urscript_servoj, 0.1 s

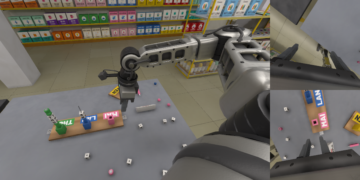R joints 96 63 -103 120 -91 72 -6, 391 -221 135, 9 15 -98, 89 -47 1, 30. L joints 99 78 -92 110 -86 95 -147, 385 371 202, 0 0 -100, 0 -100 0, 110. Torso joints 466. Base. Camera 106 -53 499, 59 -48 -65, -63 -78 0
servoj([1.6749, 1.1072, -1.7997, 2.1023, -1.5902, 1.2545, -0.0976]) # right
rq_move(185) # right
servoj([1.7279, 1.3542, -1.6130, 1.9186, -1.4993, 1.6634, -2.5731]) # left
rq_move(0) # left
set_torso([0.466])
set_base([0.000, 0.000, 0.0000])

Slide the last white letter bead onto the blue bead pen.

servoj([1.6630, 1.3574, -1.7961, 2.2401, -1.5935, 1.2279, -0.2046]) # right
servoj([1.7280, 1.3542, -1.6131, 1.9190, -1.5002, 1.6638, -2.5728]) # left
